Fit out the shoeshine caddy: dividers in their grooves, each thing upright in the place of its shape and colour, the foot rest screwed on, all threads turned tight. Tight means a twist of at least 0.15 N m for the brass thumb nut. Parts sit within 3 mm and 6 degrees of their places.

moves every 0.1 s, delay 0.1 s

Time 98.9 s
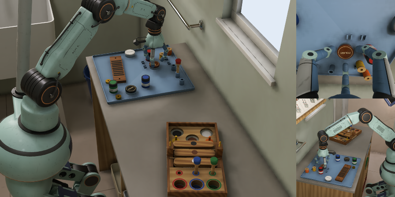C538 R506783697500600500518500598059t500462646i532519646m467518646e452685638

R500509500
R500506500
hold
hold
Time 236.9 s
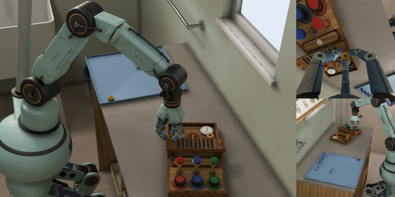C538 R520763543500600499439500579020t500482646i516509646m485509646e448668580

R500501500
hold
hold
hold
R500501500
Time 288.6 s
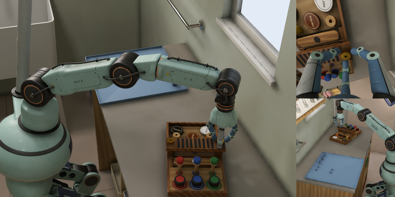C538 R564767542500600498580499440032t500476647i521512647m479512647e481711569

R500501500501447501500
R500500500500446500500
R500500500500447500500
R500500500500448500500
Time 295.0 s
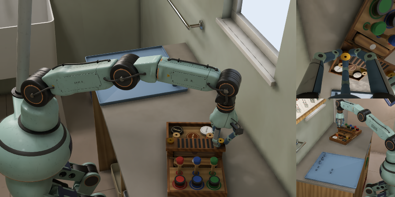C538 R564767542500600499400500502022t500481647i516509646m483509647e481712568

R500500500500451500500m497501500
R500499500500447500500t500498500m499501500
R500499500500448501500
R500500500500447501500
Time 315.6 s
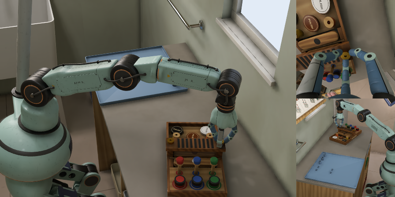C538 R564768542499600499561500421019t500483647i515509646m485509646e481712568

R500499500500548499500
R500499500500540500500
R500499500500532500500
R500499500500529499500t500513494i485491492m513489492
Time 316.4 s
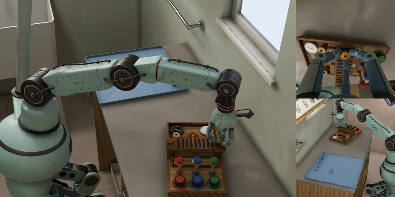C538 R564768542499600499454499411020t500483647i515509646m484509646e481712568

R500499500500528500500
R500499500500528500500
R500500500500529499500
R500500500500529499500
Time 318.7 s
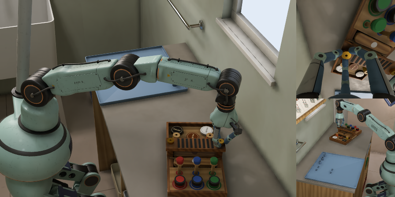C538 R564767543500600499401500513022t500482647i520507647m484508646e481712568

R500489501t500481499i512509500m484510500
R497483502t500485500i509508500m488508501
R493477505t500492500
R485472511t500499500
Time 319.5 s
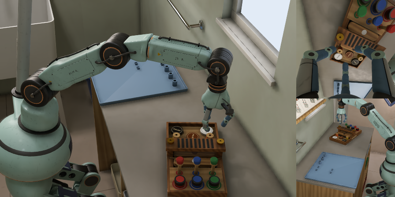C538 R555750550500600499401500513055t500464646i531517647m469517647e471691575

R461480528
R465487525
R471492521
R481496514
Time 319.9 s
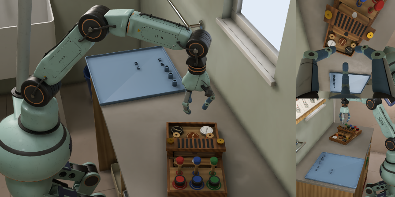C538 R539741561500600499401501513055t500464646i531517647m469517647e454672585

R490498508
R496500503
hold
hold
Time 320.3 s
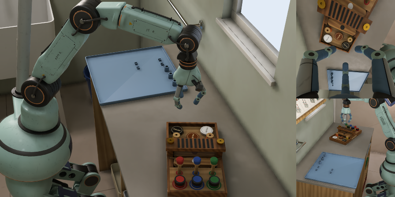C538 R533740565500600499401500513055t500464646i531517647m469517647e449668588

hold
hold
hold
hold
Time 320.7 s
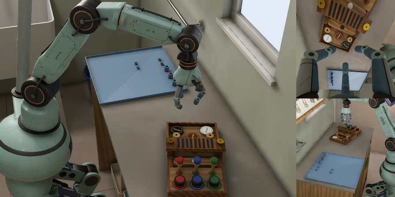C538 R533740565500600499401500513055t500464646i531517647m469517647e449668587

hold
hold
hold
hold
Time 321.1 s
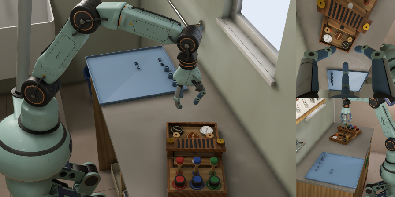C538 R533740565500600499401500513055t500464646i531517647m469517647e449668587

done
